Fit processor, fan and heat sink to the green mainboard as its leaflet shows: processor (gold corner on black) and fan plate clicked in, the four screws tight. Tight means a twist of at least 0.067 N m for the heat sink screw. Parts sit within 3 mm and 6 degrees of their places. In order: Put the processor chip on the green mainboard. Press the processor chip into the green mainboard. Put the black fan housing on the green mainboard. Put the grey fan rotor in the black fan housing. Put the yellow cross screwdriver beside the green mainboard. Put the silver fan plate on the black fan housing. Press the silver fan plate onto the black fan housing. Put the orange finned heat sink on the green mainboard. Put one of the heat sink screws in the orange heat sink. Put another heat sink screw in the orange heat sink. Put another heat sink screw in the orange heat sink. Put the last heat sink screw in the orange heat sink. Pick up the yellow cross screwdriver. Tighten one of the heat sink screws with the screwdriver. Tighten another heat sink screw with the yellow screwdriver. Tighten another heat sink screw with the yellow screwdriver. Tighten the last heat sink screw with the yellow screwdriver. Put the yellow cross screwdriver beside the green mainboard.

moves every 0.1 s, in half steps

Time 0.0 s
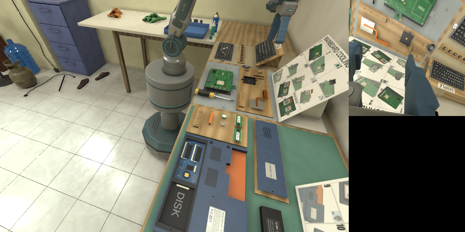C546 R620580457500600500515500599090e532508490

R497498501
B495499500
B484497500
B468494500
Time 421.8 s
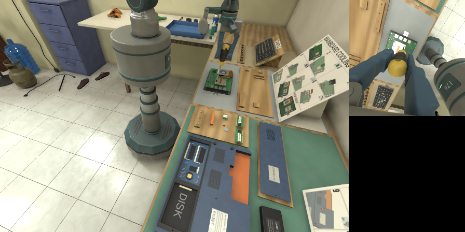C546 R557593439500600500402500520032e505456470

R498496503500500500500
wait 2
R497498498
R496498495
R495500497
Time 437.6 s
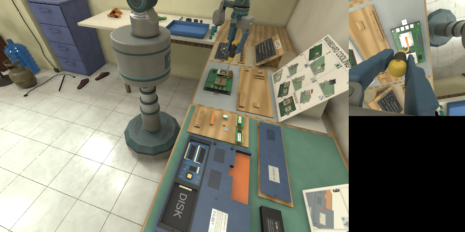C546 R572592449499600501428499569032e512459475

R506500494499388497500
R502498492499388497500
R502498489500388500500
R503498490498386499500
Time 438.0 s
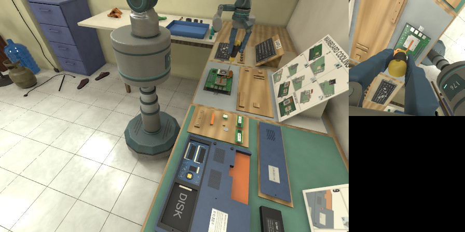C546 R573592447500600501400500498032e512459474

R506496490498386499500
R507496492498394499500
R503496495498432499500
R500498500500472500500
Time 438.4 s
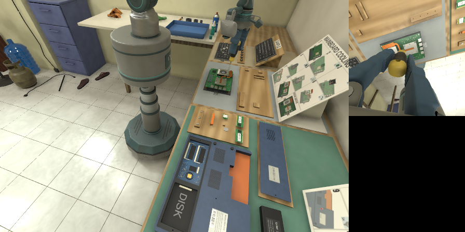C546 R574592445500600500423500436032e513460473

hold
R499498502500500500500
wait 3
R496496502500498500500
hold
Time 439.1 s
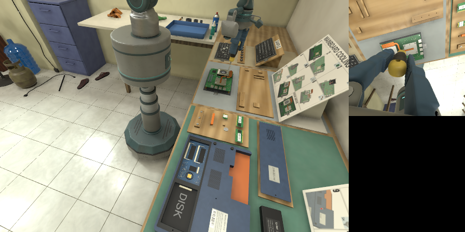C546 R574592445500600500425500434032e513460473

hold
hold
R498500499
R498502499
R498504499
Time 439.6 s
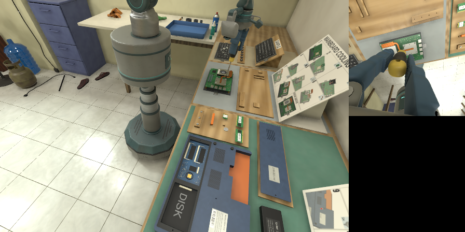C546 R574593445500600500425500433032e514460472

R497502501
R497504501
R499504502
R499506502
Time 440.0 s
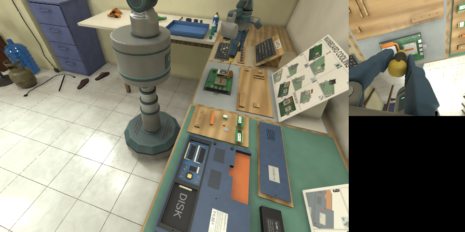C546 R574593445500600501425500433032e514461472

hold
hold
R496498502
R496494502
R498492503
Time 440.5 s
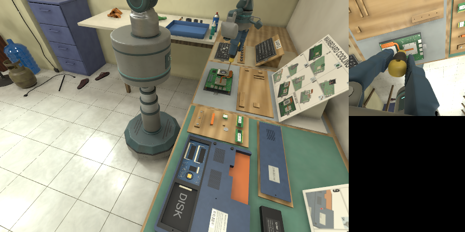C546 R574593445500600500425500433032e514460472

R499492502
hold
hold
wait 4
R499500502
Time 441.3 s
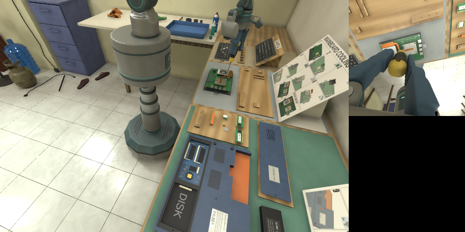C546 R574592445500600500425500433032e513460472

R500504500
R500506500
R499506502
hold
